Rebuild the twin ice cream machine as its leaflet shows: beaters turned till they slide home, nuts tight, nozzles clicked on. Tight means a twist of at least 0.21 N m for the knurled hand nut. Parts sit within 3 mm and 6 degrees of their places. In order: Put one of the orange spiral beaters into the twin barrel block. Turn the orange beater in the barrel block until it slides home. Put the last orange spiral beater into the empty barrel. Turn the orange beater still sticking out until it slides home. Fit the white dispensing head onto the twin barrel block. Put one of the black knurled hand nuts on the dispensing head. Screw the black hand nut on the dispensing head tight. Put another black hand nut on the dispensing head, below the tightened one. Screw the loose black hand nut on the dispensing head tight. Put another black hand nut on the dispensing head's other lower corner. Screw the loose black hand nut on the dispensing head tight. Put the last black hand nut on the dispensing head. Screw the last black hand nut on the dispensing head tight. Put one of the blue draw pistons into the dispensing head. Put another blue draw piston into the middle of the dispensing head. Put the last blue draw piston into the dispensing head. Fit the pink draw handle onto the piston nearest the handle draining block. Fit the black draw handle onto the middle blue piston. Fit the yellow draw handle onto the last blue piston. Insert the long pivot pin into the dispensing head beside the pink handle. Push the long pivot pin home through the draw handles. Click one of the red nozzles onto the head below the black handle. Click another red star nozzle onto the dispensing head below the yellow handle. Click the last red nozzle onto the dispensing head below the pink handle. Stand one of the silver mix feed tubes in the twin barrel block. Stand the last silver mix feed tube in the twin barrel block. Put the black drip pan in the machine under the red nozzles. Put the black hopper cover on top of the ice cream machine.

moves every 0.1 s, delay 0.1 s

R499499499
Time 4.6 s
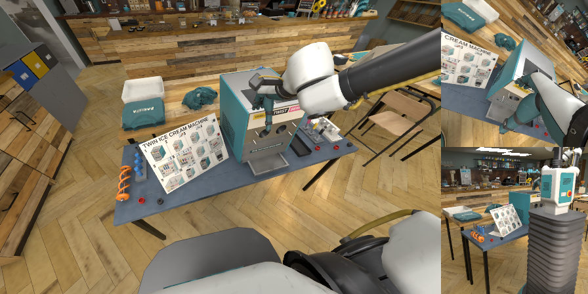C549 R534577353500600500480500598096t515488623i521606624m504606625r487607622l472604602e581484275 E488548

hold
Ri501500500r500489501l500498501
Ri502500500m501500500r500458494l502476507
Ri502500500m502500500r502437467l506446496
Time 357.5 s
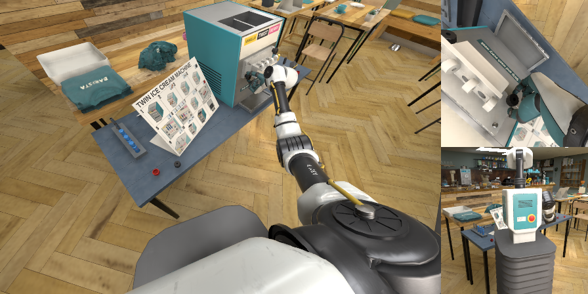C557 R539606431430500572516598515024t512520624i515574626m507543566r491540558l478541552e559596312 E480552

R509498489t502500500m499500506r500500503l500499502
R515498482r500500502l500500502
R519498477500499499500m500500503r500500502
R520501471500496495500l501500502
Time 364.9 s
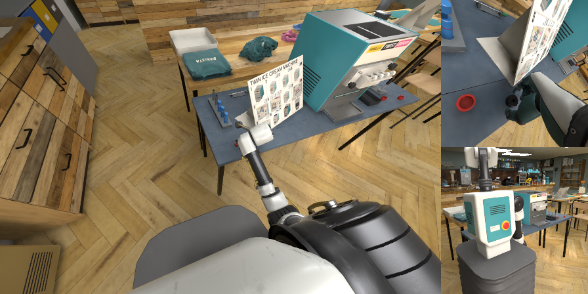C557 R549653360500600500550500587025t515519624i515575626m507543574r491540565l479539559e555628264 E480552

Rt500504500i500494500
hold
Rt500504500i500494499
Rt500504500i500494499
Ri500495500
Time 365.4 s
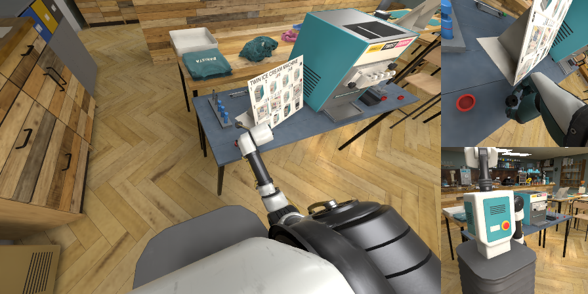C557 R549653360500600500550500587016t515524624i515568625m507543574r491540565l479539559e555628264 E480552

Rt500504500
Rt500501500i500499500
R499499499t500505499i501495498m500500499r500500499l500500499
Rt500509498i501491497m500500497r500500497l501500497
Rt501511497i502490497
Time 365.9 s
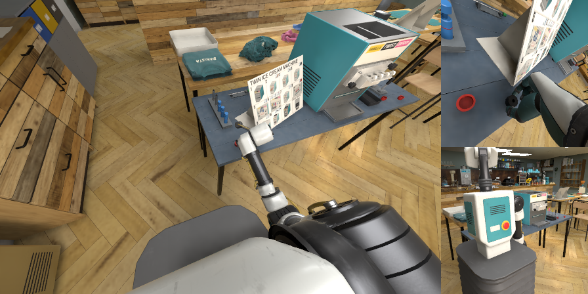C557 R549653360500600500550500587014t515526624i515565625m507543573r491540564l479539558e554628264 E480552

Rt501511497i501490497m500500497r499500497l501501497
Rm500500497r499500497l500500498
Rm500500497l500500498
Rm500500497r500501497l500500498
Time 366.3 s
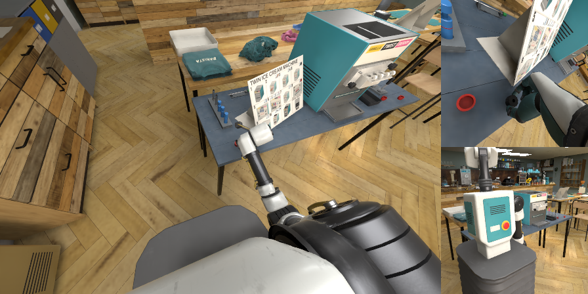C557 R549653360500600500550500587013t515526624i515565625m507543569r490540561l479540555e554628264 E480552

hold
Ri502490498m500500497r500501497l500501498
R500495499
R500490499
R500483500t501510498i501489497m500501498r500501499l500501499
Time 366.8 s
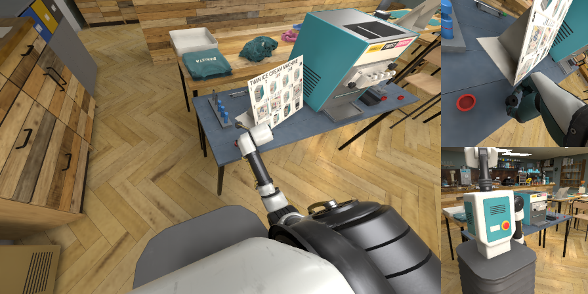C557 R549652360500600500550500587013t515527624i516566625m507543565r490541557l478541552e555628264 E480552

R499476500
R499467505501503505500
R498460514501508512500m500501499r500501499
R498455524500514519500
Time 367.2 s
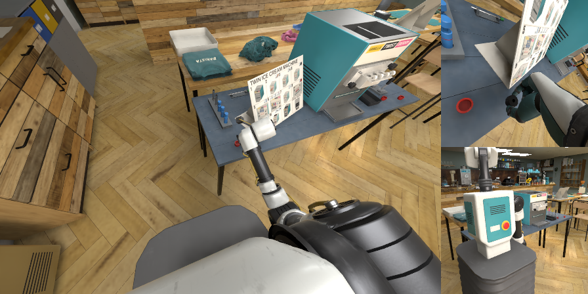C557 R549642362495600501552502585014t515526624i515565625m507544563r490542557l478542551e558626271 E480552

R497453529500517524500
R496452531500519526500
R496451531500519526500
R496451531500519527500
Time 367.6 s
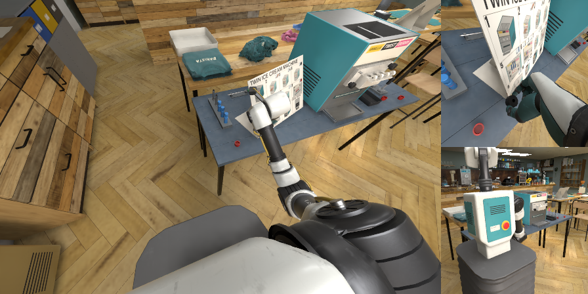C557 R547624374464593505567522571014t515526624i515565625m507545563r490543556l478542551e566615288 E480552

R496453530501519527500
R496453530501519527500
R495453530501519527500
R495454529501519526500
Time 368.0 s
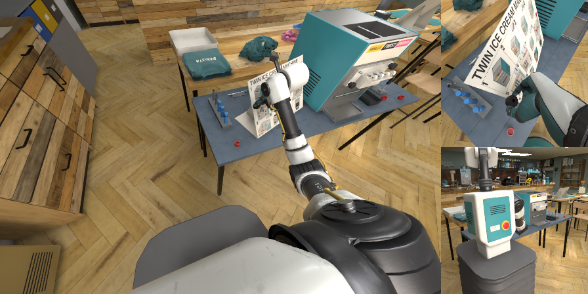C557 R544606387436575519571547553014t515526624i515565625m507545563r490543556l478542551e572604300 E480552

R494454529501519527500
R494455529500519527500
R494454530500519527500
R493454530501520526500
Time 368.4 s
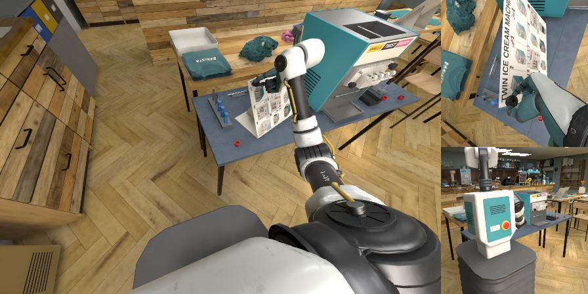C557 R541587400421547538560572535014t515526624i515565625m507545563r490543556l478542551e572594308 E480552

R492454529501519526500
R491454529501519526500
R491454529501519527500
R492459525501518524500
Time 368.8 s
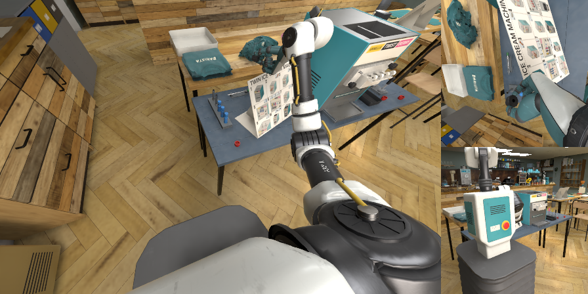C557 R538568413422518560538590522014t515526624i515565625m507545563r490543556l478542551e565587316 E480552

R494467519501514519500
R496478512500509512500
R498489505
R499496500
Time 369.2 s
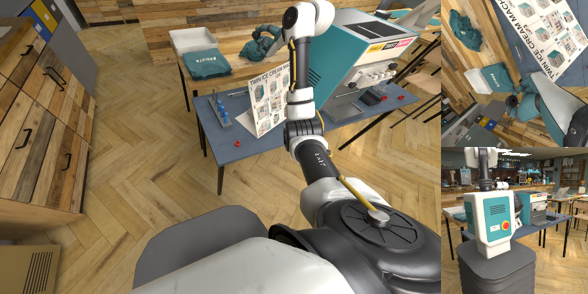C557 R537556421431501572519597517014t515526624i515565625m507545563r490543556l478542551e561583319 E480552

R499498498501500500500
hold
hold
hold
